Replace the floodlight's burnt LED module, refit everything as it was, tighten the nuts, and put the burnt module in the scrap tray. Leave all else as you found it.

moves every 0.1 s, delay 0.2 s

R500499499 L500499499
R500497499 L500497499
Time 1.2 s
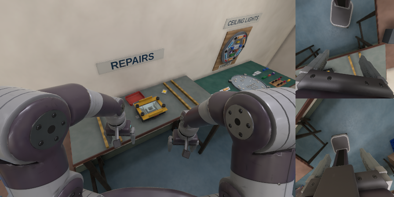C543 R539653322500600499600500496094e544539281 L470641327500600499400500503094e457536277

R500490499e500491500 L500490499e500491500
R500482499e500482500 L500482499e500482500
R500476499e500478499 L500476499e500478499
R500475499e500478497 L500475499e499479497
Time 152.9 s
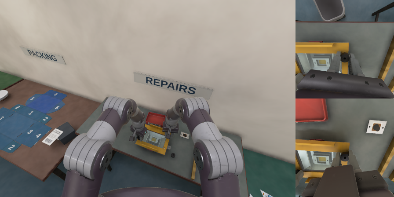C544 R536701367500600500599500486026e539587326 L486702363500600500416500554026e474585326

R500499498500508500500 L500499499500508500500
R500499498500522500500 L500499499500522500500
R500499498500532500500 L500499499500532500500
R500499498500535500500 L500499499500534501500
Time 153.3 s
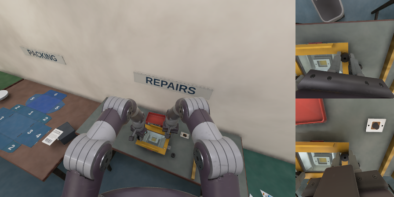C544 R536701367500600500597500476026e540587326 L486702363500600500421500562026e474585326

R500499498500535501500 L499499499500534501500
R500499499500535501500 L499499499500535501500
R499499499500535501500 L499499499500535501500
R499499499500535501500 L499499499500535501500
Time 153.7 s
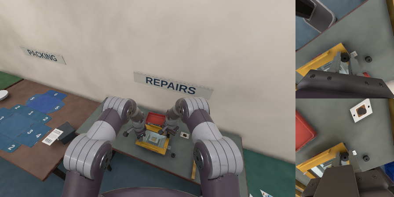C544 R536701367500600500576500436026e539587326 L486702363500600500457500590026e474585326

R499499499500534501500 L499499499500535501500
R499499499500534501500 L499499500500535501500
R499499499500535501500 L499499500500535501500
R499499499500535501500 L499499500500534501500
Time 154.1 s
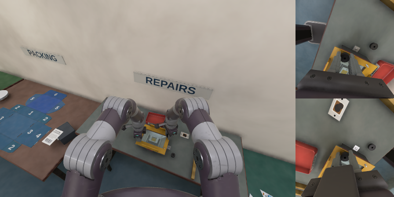C544 R536701367500600499533499406026e539587326 L486702363501600500509500600026e473585326

R499499499501535501500 L499499500501534501500
R499499499501535501500 L499499500501535501500
R499499500501535501500 L499499500501535501500
R499499500501534501500 L499499500501535501500
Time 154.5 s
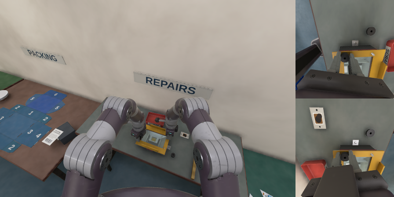C544 R536701367501600499480499402026e539587326 L486702363501600499558500581026e473586326

R499499500501534501500 L500499500501535501500
R499499500501535501500 L500499501501535501500
R499498500501535501500 L500499501501535501500
R499498500501535501500 L500499501501535501500
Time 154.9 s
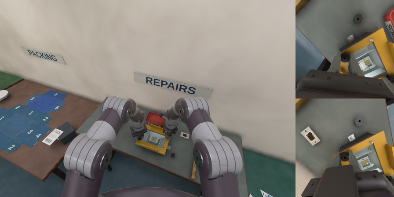C544 R536701367500600499428500431026e539587326 L486702363501600499594500533026e474586326

R499498500501527501500 L500499501501527501500
R500498501501512501500 L500499501501512501500
hold
R500498501501500501500
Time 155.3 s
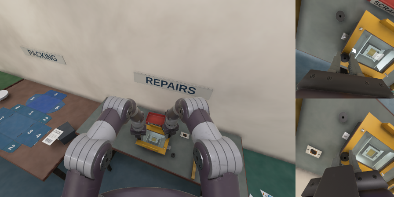C544 R536701367500600499405500468026e539587326 L486702363501600499599499490026e474586326

hold
hold
L500499499500500500500
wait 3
R500498501501500501510 L500499499500500500510
R500498501501500501507 L500499499500500500507
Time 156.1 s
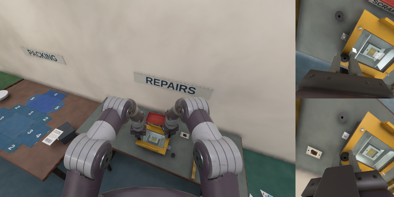C544 R536701367501600499405500469026e539587326 L486702363501600499599499489026e474586326

R500499499
hold
R500499498500491500500 L500499499501492501500
R500499498500472500500 L500499500501472501500
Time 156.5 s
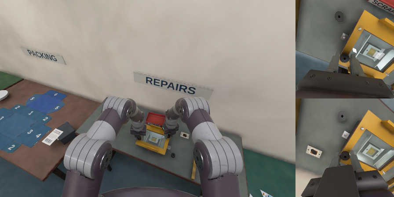C544 R536701367500600500405500469033e539587326 L486702363501600499599499489033e473586326

R500499498500456500500 L500499500501455500500
R500499499500451500500 L500499500501450500500
R499499499500450500500 L500499499500450500500
R500499499501450500500 L500499499500450500500
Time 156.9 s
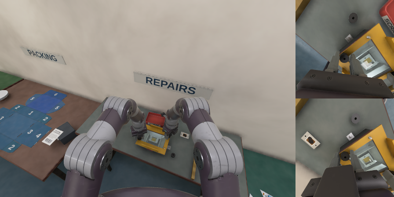C544 R536701367500600499430499429033e540587326 L486702363500600500593500537033e474586326

R500499499501450500500 L499499499500449500500
R500499499500450499500 L500499498500449499500
R500499498500450499500 L500499498501450499500
R499499499500450500500 L499499499500450500500
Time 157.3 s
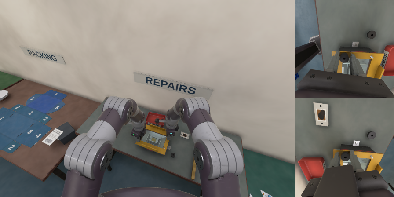C544 R536701367500600500499500400033e540587326 L486702363500600500541501591033e474586326

R499499499500450500500 L500499499500449500500
R500499499500450499500 L500499499500449500500
R500499499500450499500 L500499499500450500500
R500499499500450500500 L500499499500450499500
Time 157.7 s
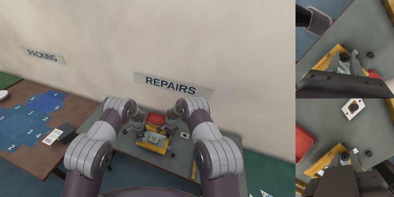C544 R536701367500600500569500428033e540587326 L486702363499600500465500594033e474586326

R500499499500458500500 L500499499501458499500
R500499499500478500500 L499499499500477500500
R500499499500494500500
hold
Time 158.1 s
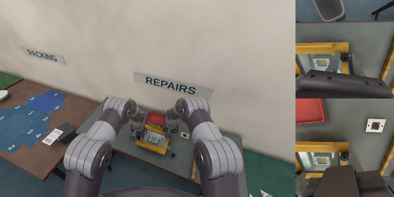C544 R536701367500600500599500486033e540587326 L486702363500600500415500552033e474586326

hold
R499499498500500500467 L500499499501500500467
hold
hold
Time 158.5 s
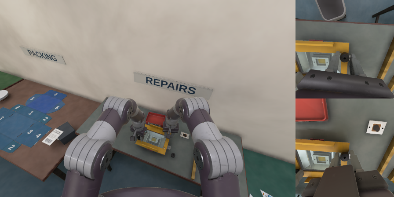C544 R536701367500600499599500487032e540587326 L486702363500600500413500550033e474586326

hold
R500499499500506500500 L500499499500506500500
R500499499500519500500 L500499499500520500500
R500499499500530500500 L500499499500531500500
R500499499500535500500 L500499499500534500500
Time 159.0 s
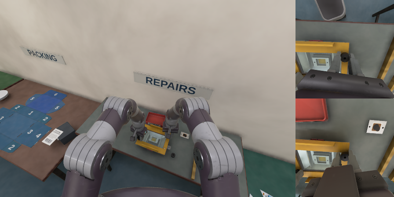C544 R536701367500600499599500486026e539587326 L486702363500600500414500551027e474586326

R500499499500535500500 L499499499500534501500
R500499499500534500500 L499499499500535501500
R500499499500535500500 L499499499500535501500
R500499499500535500500 L499499499500535501500
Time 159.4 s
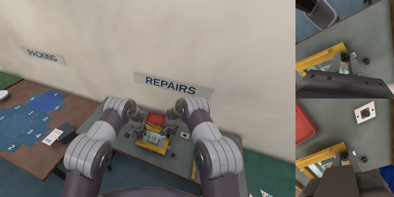C544 R536701367500600500579500439026e539587326 L486702363500600500451500587027e474586326

R500499499500535500500 L499499499500535501500
R499499499500535501500 L499499500500535501500
R499499499500532501500 L499499500500532501500
R499499499500523500500 L499499500500523501500
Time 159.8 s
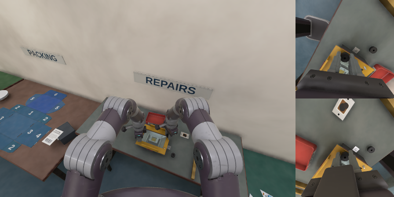C544 R536701367500600499537499407026e539587326 L486702363500600500502500600027e474586326

R499499499500499500500 L499499499500499500500
hold
hold
hold
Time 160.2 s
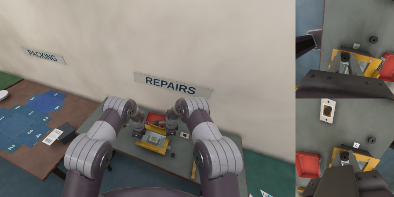C544 R536701367500600499511499401026e539587326 L486702363500600499529501596027e474586326

hold
R499499499500499500517 L499499499500499500517
hold
hold
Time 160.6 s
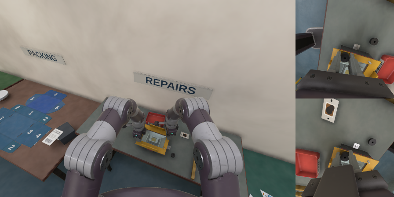C544 R536701367500600499514499401027e539587326 L486702363500600499526501597029e474586326

R500499499
hold
R500493499501496500500 L500493499500495500500
R500485498501491500500 L500485499500490500500
